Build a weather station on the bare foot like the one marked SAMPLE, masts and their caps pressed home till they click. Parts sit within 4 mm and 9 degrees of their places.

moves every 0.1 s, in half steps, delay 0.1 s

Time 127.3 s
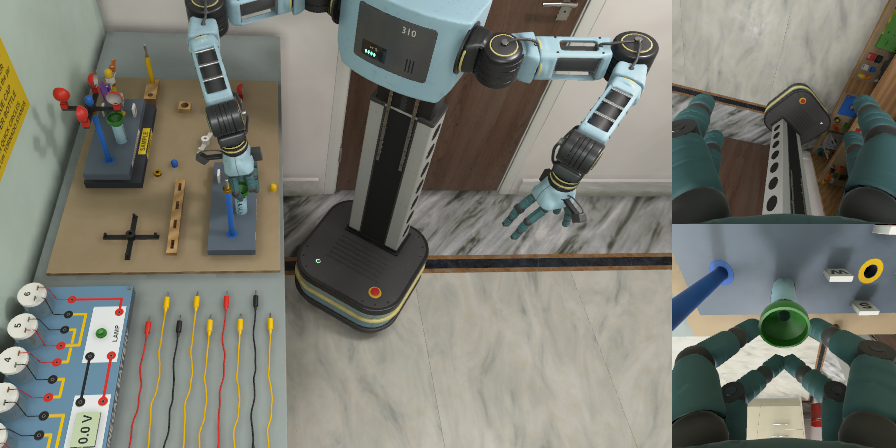C552 R469752471517598502494499600036t519474631i519527631m481506630r481494630e442685544 L632735442500600500405500468112t519566631i519434631m481434631r481566631e673670506

hold
hold
hold
hold
Re501528506
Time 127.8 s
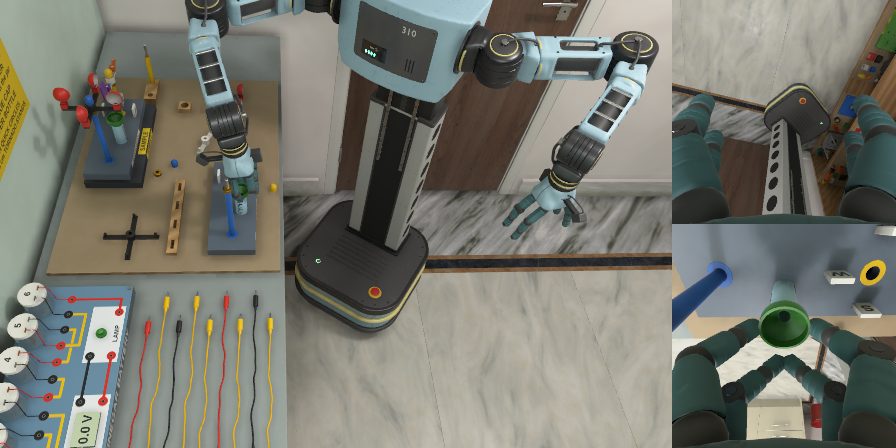C552 R468753471517599502494499600036t519474631i519527631m481506630r481494630e442686544 L632735442500600500405500468112t519566631i519434631m481434631r481566631e673670506

R500500502e503552510
Re507568509
Re513572506
Re517572506
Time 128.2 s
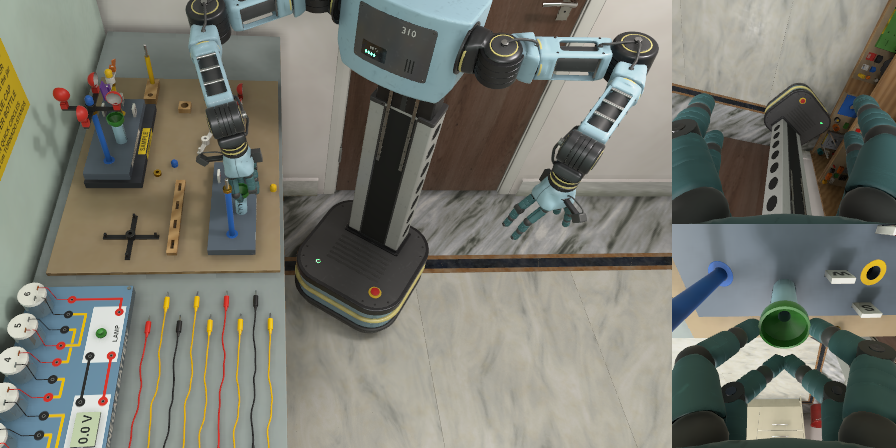C552 R469753471517599502493499600036t519474631i519527631m481506630r481494630e442692544 L632735442500600500405500468112t519566631i519434631m481434631r481566631e673670506

Re519568505
hold
hold
hold
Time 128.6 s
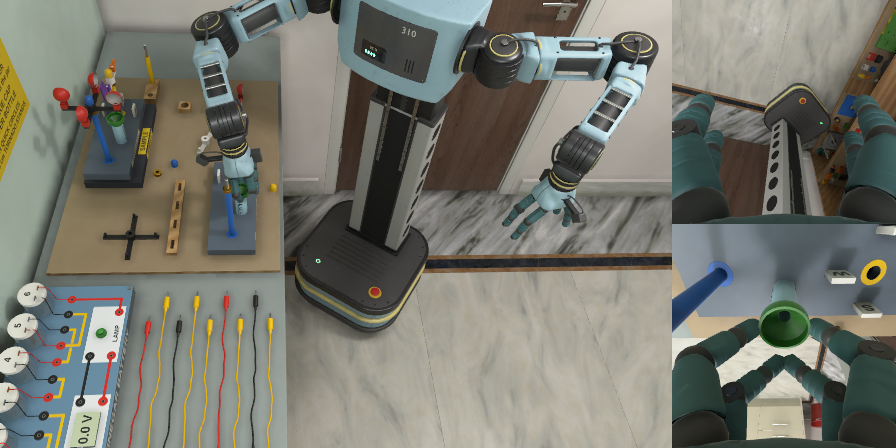C552 R468753471517598502493499600036t519474631i519527631m481506630r481494630e445703545 L632735442500600500405500468112t519566631i519434631m481434631r481566631e673670506

hold
Rt500507499i500488497m500491496r500509496
Rt500503499i500495499m500496498r500504498
Rt500499500i500501500m500501500r500499500
Rt500497500i500503500m500503500r500497500
Rt500496500i500505500m500505500r500495500
Rt500486500i500514500m500523500r500477500
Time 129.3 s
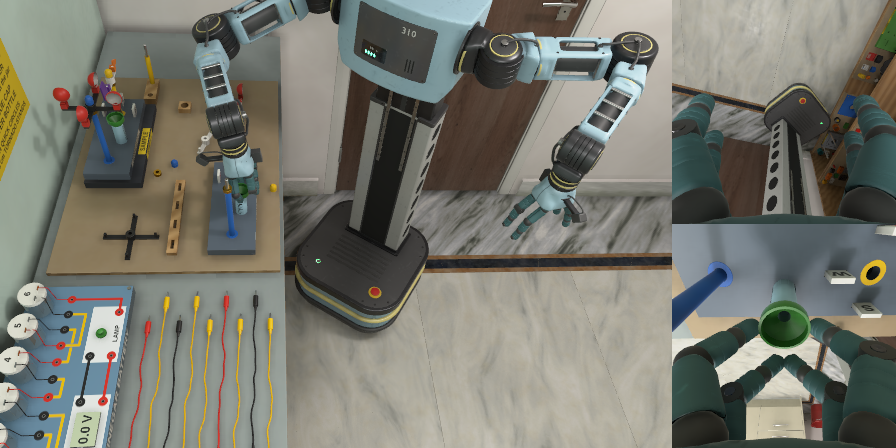C552 R468753471517599502493499600040t519473631i519528631m481507631r481492630e445703545 L632735442500600500405500468112t519566631i519434631m481434631r481566631e673670506

Ri500512500m500527500r500473500
Rt500495500i500505500m500522500r500478500
Rt500502500i500498500
Rr500495500
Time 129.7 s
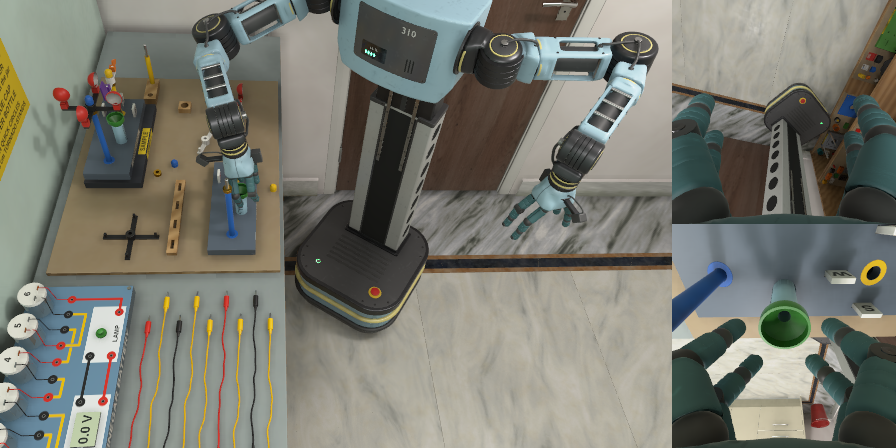C552 R468753471517599502493499600063t519460631i519539631m481531631r481469631e445703545 L632735442500600500405500468112t519566631i519434631m481434631r481566631e673670506

hold
hold
R501498504
R501486504
R499470504
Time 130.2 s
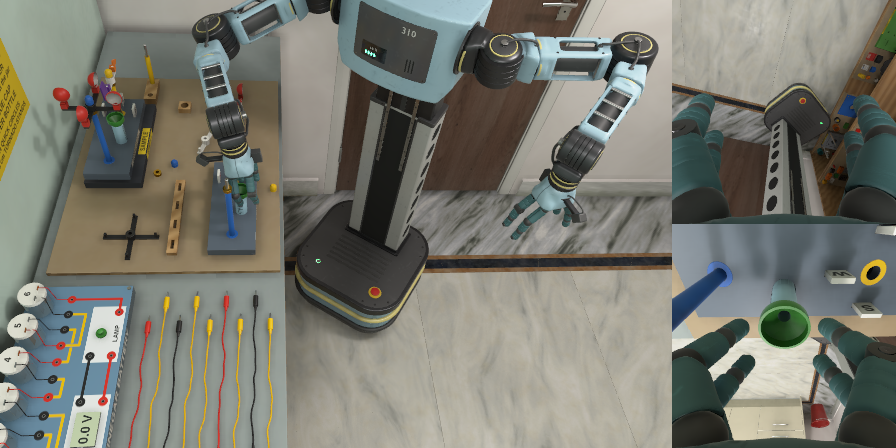C552 R468753471517599502493499600057t519464631i519536631m481535631r481464631e445703545 L632735442500600500405500468112t519566631i519434631m481434631r481566631e673670506

R490456514500510500500
R480448529500522500500
R463454552500534498500
R449462572500542498500
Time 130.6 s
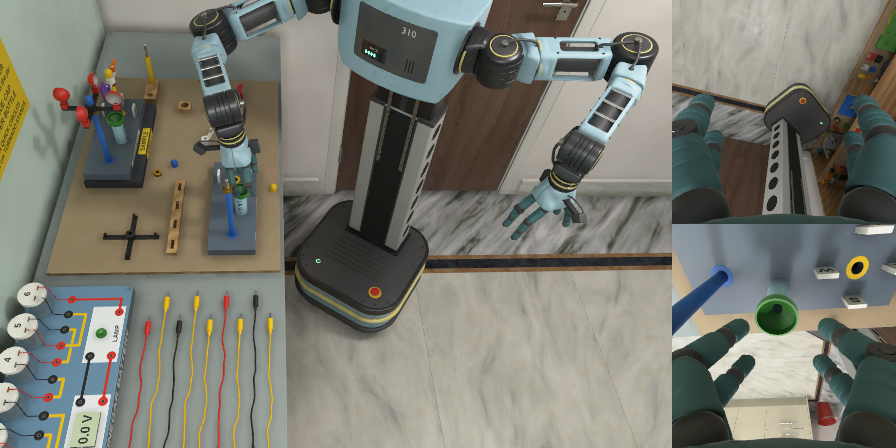C552 R467746474517599500501500600057t519464631i519536631m481535631r481464631e443701547 L632735442500600500405500468112t519566631i519434631m481434631r481566631e673670506

R439476585500546498500
R436482592500548498500
R432486594500548498500
R432488594500548498500
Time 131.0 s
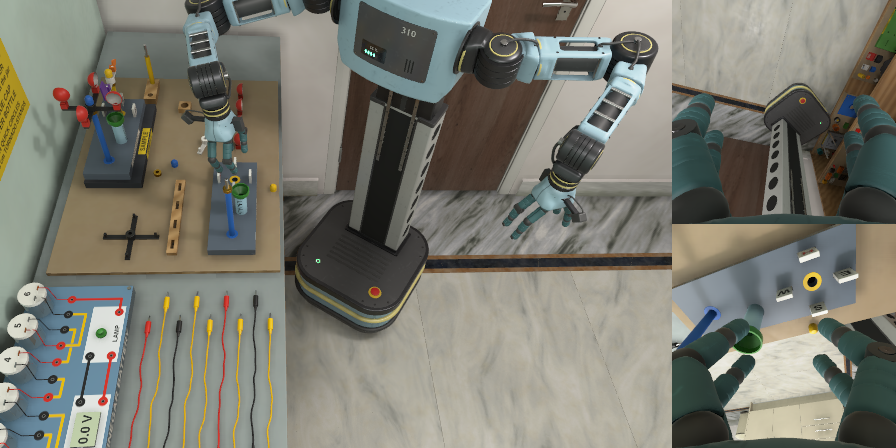C552 R457742487517598495527500596057t519464631i519536631m481535631r481464631e438698563 L632735442500600500405500468112t519566631i519434631m481434631r481566631e673670506

R432488594502548498500
R432488594502548498500
R432488594500548498500
R432488594500548498500
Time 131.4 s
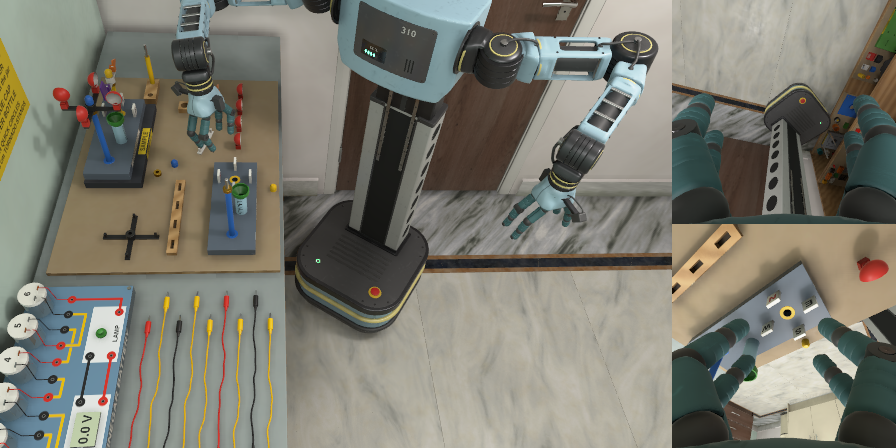C552 R445740502516598490553500585057t519464631i519536631m481535631r481464631e437692582 L632735442500600500405500468112t519566631i519434631m481434631r481566631e673670506

R432486594500548498500
R432486594500548498500
R432486594500548498500
R432488594500548500500
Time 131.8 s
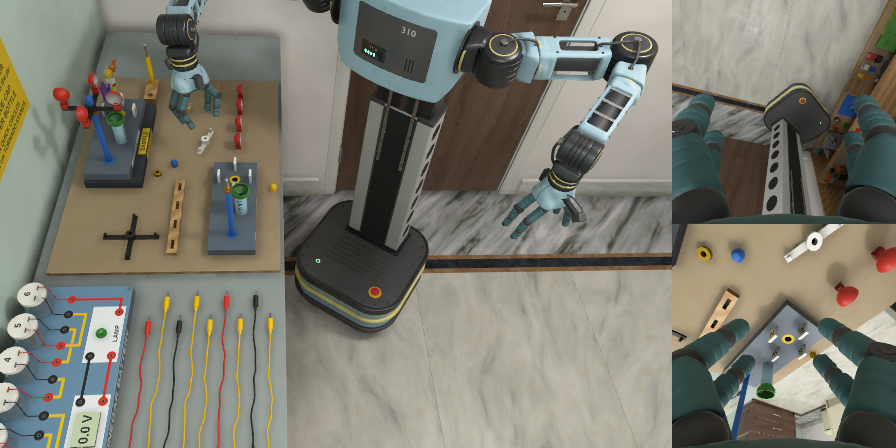C552 R434738518514598485574500567057t519464631i519536631m481535631r481464631e441682599 L632735442500600500405500468112t519566631i519434631m481434631r481566631e673670506

R430488596500550500500
R430486596500550500500
R430486596500548500500
R432486596500548500500
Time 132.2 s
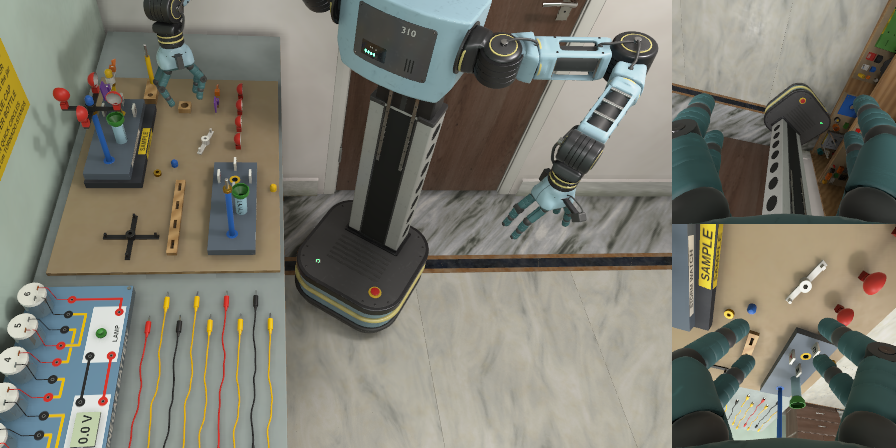C552 R422736533509598481590500543057t519464631i519536631m481535631r481464631e448672611 L632735442500600500405500468112t519566631i519434631m481434631r481566631e673670506

R430488596500548500500
R430488596498548500500
R430488596498548500500
R431488598500548500500e530484524
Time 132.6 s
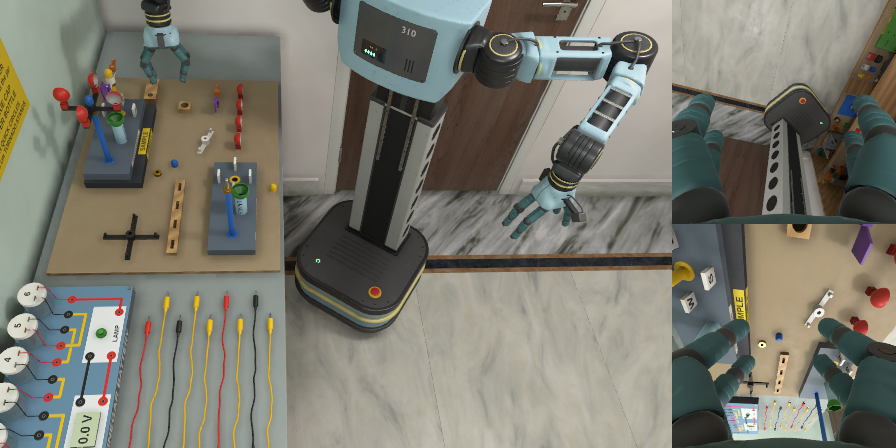C552 R410734549504597478599500516057t519464631i519536631m481535631r481464631e455664618 L632735442500600500405500468112t519566631i519434631m481434631r481566631e673670506

R431488598500548500500e523490519
R431486598500548502500e520490515
R431488598500548502500e514494510
R432488596500548502500
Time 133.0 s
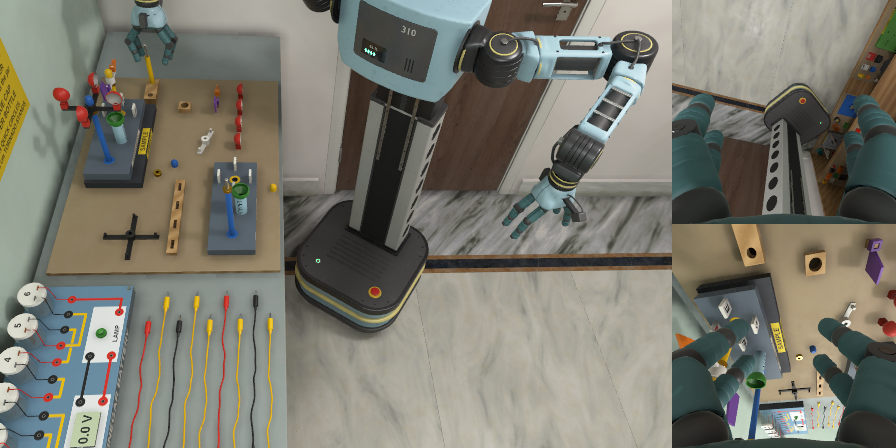C552 R398732566498597477599500488057t519464631i519536631m481535631r481464631e460662621 L632735442500600500405500468112t519566631i519434631m481434631r481566631e673670506

R440494589500544500500
R448502578500538502500
R462512558500530502500
R473520540500524502500
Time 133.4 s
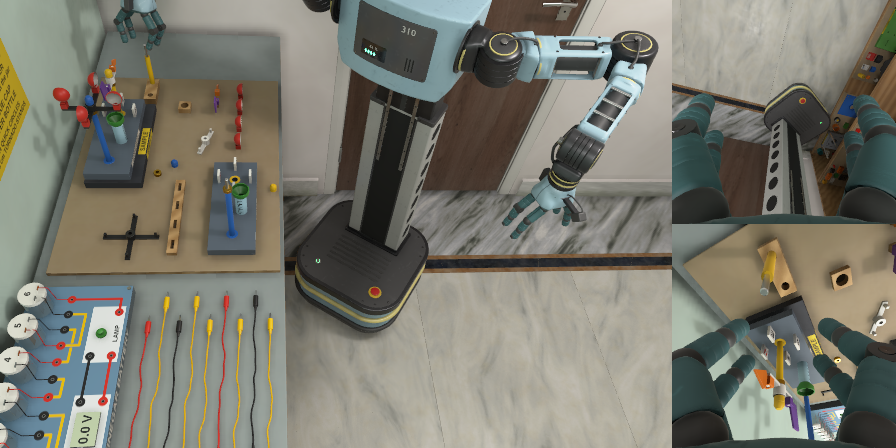C552 R388731580492597477593499464057t519464631i519536631m481535631r481464631e461662622 L632735442500600500405500468112t519566631i519434631m481434631r481566631e673670506

R485518522
hold
R498504502
hold
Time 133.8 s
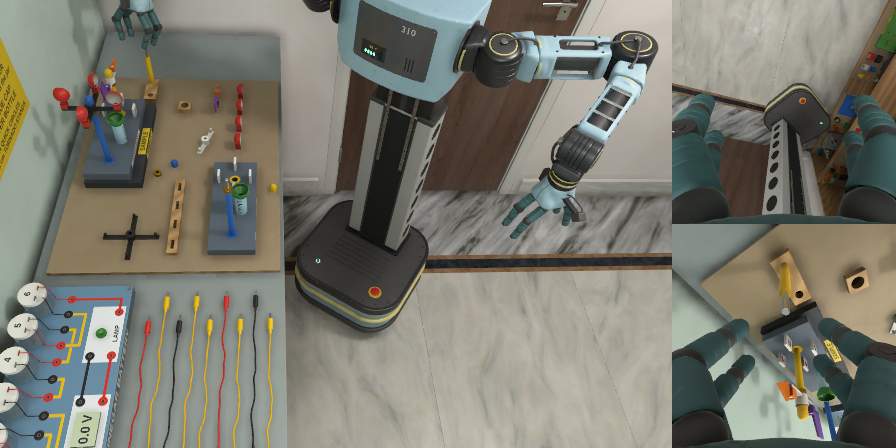C552 R385734584490597478590500457057t519464631i519536631m481535631r481464631e460662621 L632735442500600500405500468112t519566631i519434631m481434631r481566631e673670506

R502500500500502500500
hold
hold
hold
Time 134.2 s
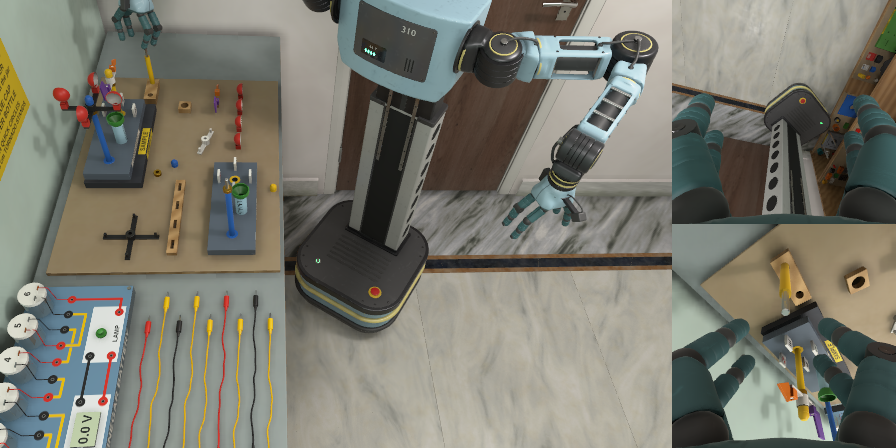C552 R385734584489597478590500456057t519464631i519536631m481535631r481464631e460662621 L632735442500600500405500468112t519566631i519434631m481434631r481566631e673670506

hold
hold
R502498498
hold
hold
R502500498
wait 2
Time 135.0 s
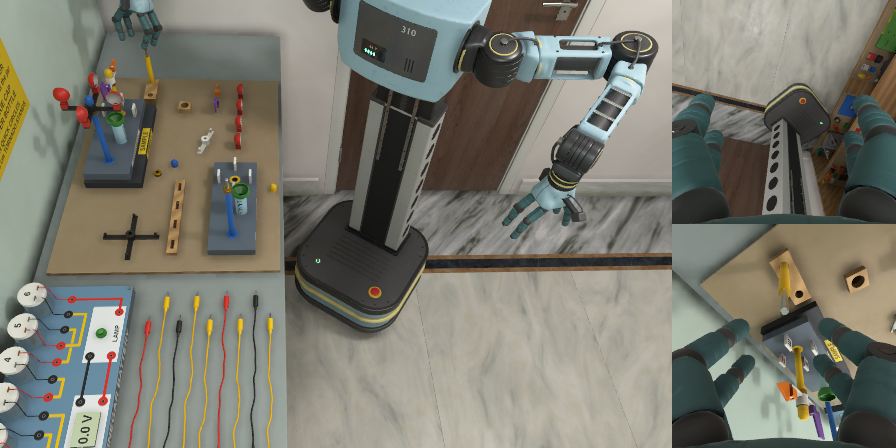C552 R385734584489597478590500456057t519464631i519536631m481535631r481464631e460662621 L632735442500600500405500468112t519566631i519434631m481434631r481566631e673670506

hold
R504526501t500510500i500491500m500491500r500509500
R505554503t500512500i500488500m500488500r500512500
R505584503t500511500i500488500r500511500
R502600502t500503499i500494499m500494499r500506499
